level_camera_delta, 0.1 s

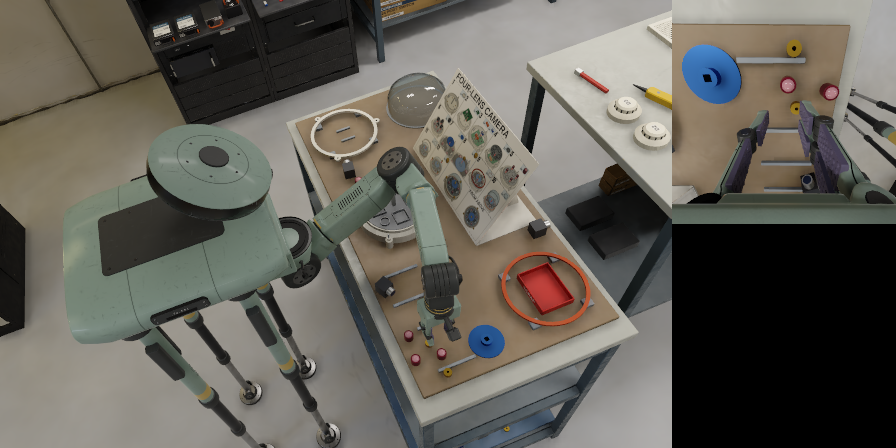R 75 1229 566, -1 100 1, -94 0 -34, 39. Base. Camera 1312, -11 80 59, 99 14 0

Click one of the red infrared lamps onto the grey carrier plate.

R503509471499500499500 B500500500
